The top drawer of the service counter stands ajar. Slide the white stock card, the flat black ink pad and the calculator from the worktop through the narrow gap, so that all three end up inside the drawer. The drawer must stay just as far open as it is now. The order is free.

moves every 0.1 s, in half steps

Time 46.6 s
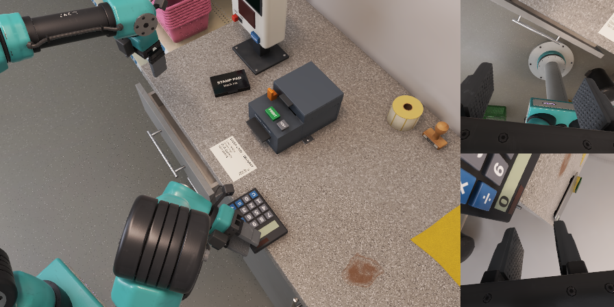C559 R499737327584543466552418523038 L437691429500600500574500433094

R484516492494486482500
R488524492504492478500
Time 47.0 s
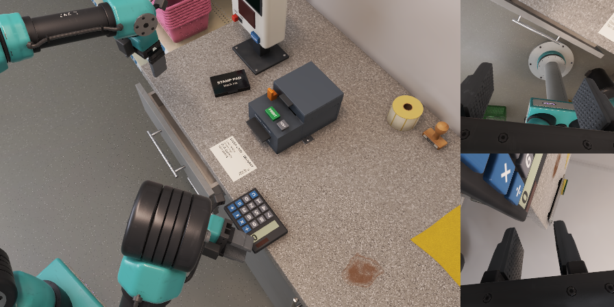C559 R497743326592528471535409522038 L437691429500600500574500433094

R496530498516500474500
R496524496512500480500
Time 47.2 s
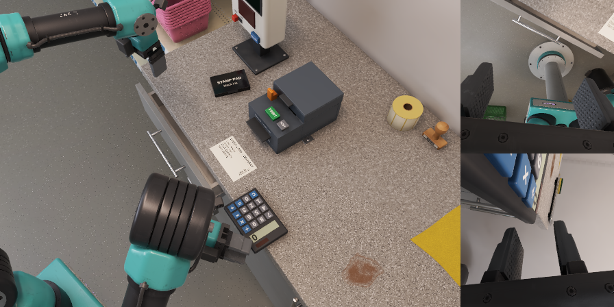C559 R496746325594521473526405516038 L437691429500600500574500433094

R498514498506500490500
R500504500502500496500
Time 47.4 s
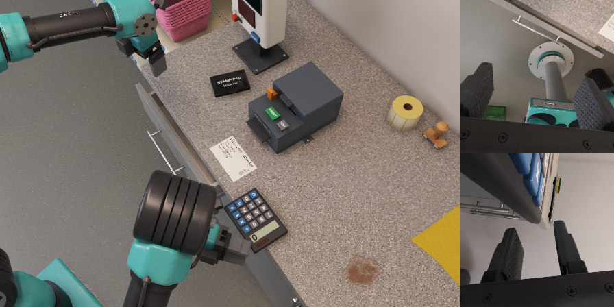C559 R496747325595519473523404515038 L437691429500600500574500433094

R500500500
hold
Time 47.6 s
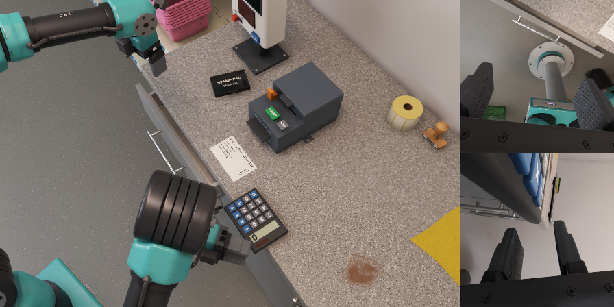C559 R496747325595518473523404515038 L437691429500600500574500433094

R500500500500500500493
R508500504504500494500
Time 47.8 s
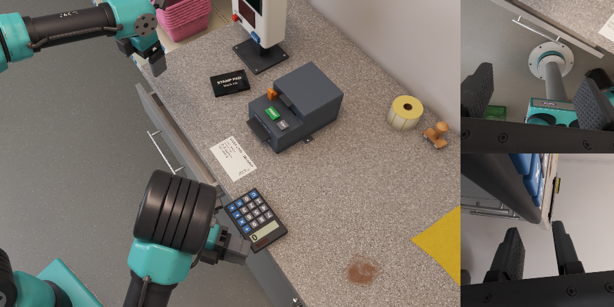C559 R496747325595518473522404514032 L437691429500600500574500433094

R516502510510500486500
R522504514514500480500
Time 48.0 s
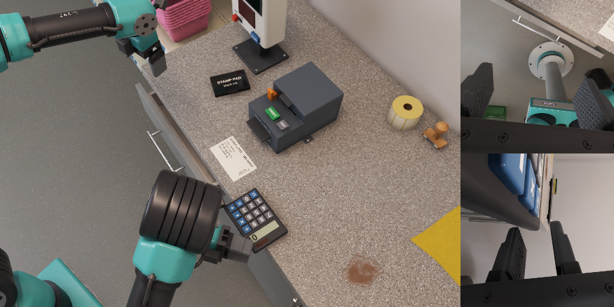C559 R498747327596513474516402510031 L437691429500600500574500433094

R524506516516500474500
R522504514514500476500
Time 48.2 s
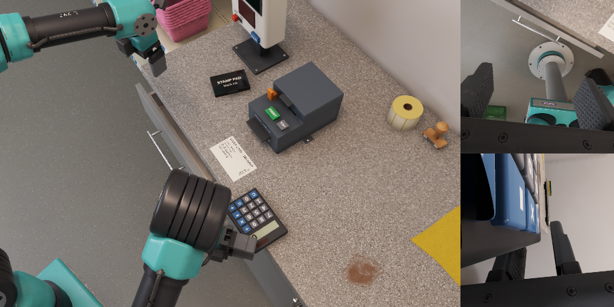C559 R501748328597505474506400504031 L437691429500600500574500433094

R516504510510500482500
R508502506506500490500
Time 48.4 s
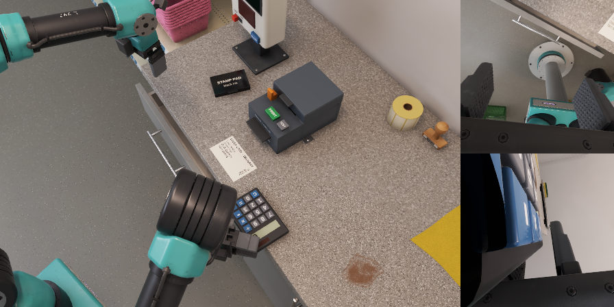C559 R503749329597500474500400501031 L437691429500600500574500433094

hold
hold
hold
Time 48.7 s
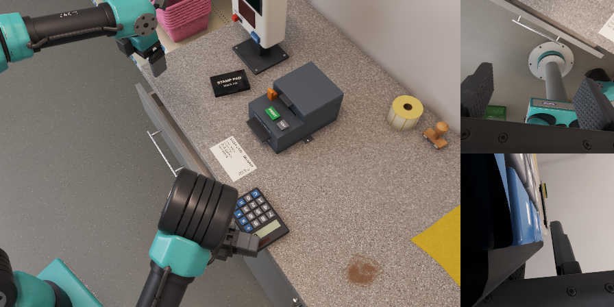C559 R503748329597500474500400500031 L437691429500600500574500433094

R500500500500500500469
hold
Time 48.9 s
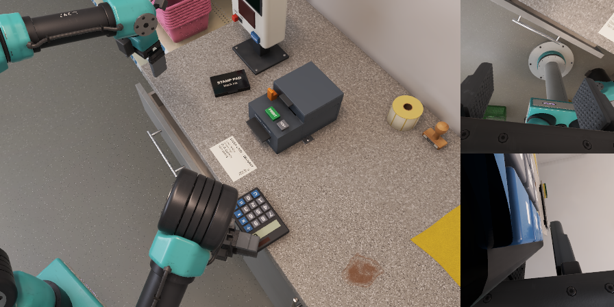C559 R503748329597500474500400500029 L437691429500600500574500433094

hold
hold
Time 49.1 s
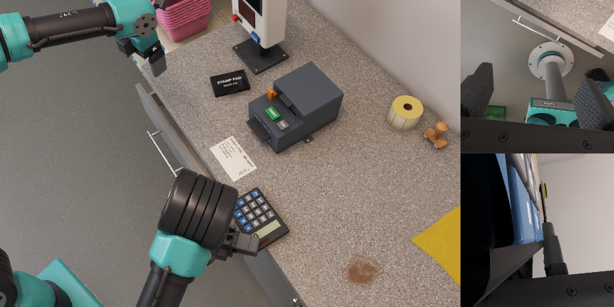C559 R503748329597500474500400500014 L437691429500600500574500433094

hold
hold
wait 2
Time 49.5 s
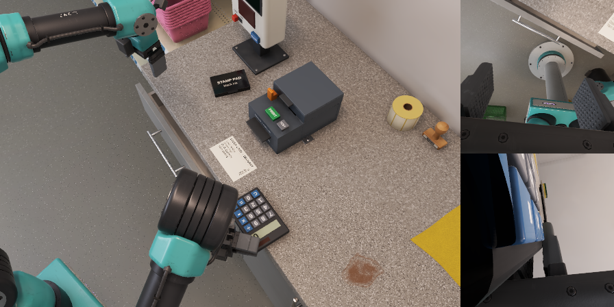C559 R503748329597500474500400500014 L437691429500600500574500433094

R500486500
R498472500
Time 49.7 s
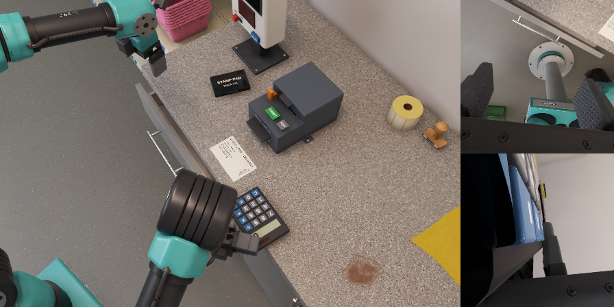C559 R503746329597500474500400501014 L437691429500600500574500433094

R484466510498500504500
R466466523494500510500
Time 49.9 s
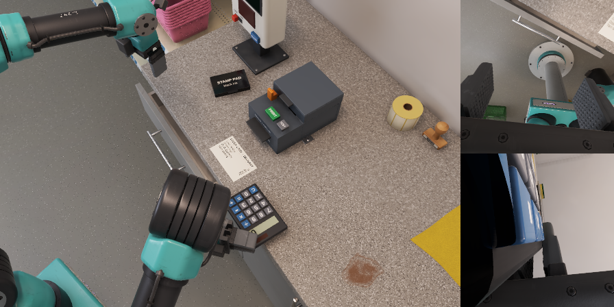C559 R500743331597502474502400502014 L437691429500600500574500433094

R441472537490500516500
R421480549488500522500
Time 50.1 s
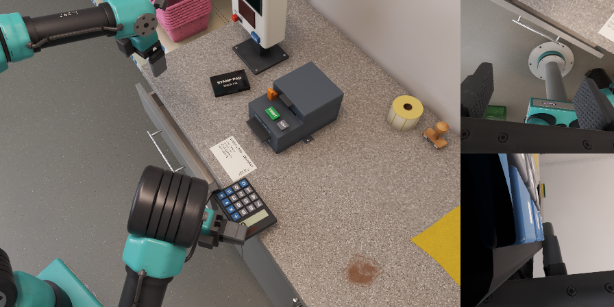C559 R493740335596507474509401507014 L437691429500600500574500433094

R411482556486500524500
R411486558484500526500
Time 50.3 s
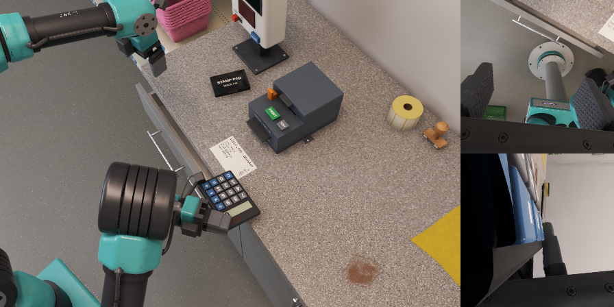C559 R483738342595515474519403513014 L437691429500600500574500433094

R413490564485500528500
R421492565484500526500
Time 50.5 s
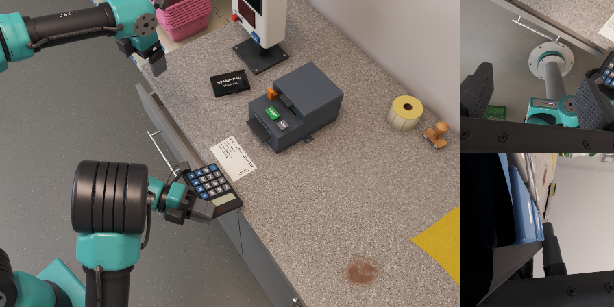C559 R473737348593523472529406519014 L437691429500600500574500433094

R431496571484500526500
R437500577483500530500
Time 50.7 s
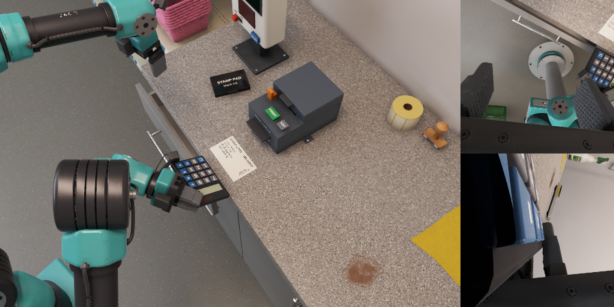C559 R466737357590531470539411525014 L437691429500600500574500433094

R446506583483500530500
R452510589483500530500
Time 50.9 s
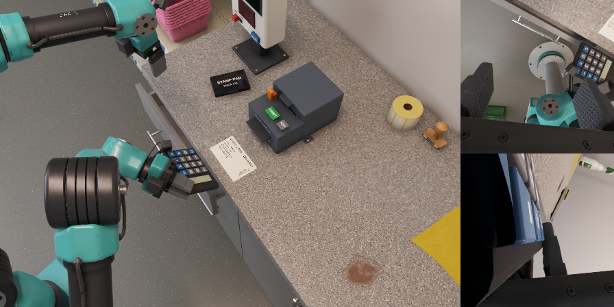C559 R460738366586539468549419531014 L437691429500600500574500433094

R458514593483500530500
R460514589483500530500
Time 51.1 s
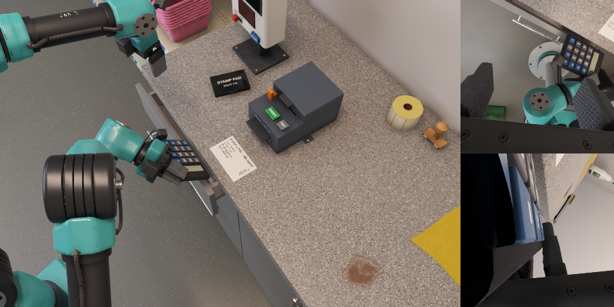C559 R455739376581547464558427537014 L437691429500600500574500433094

R465512577484500526500
R475508560488498520500
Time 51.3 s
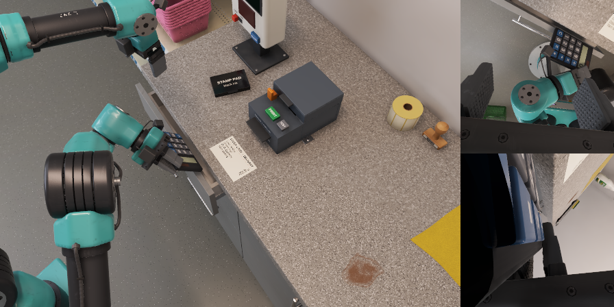C559 R451741384576552461565436541014 L437691429500600500574500433094

R487504532494498512500
hold
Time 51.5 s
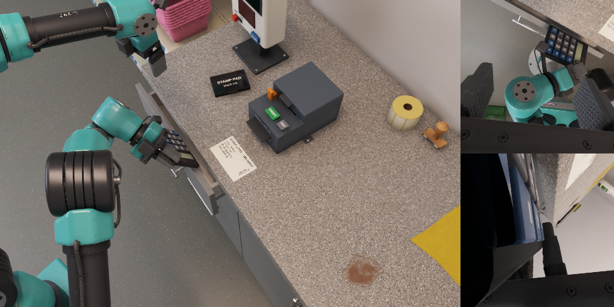C559 R450741386574554461567439542014 L437691429500600500574500433094

R500500500
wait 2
R504506502
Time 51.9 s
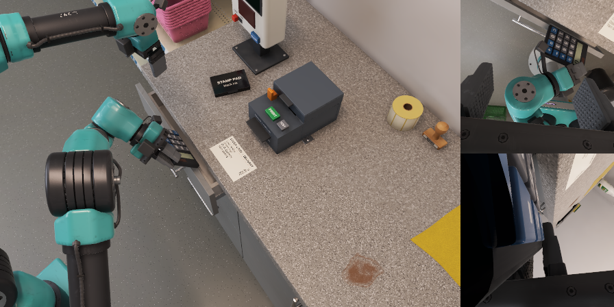C559 R450741386575554461567439542014 L437691429500600500574500433094

R508512506
R512516508
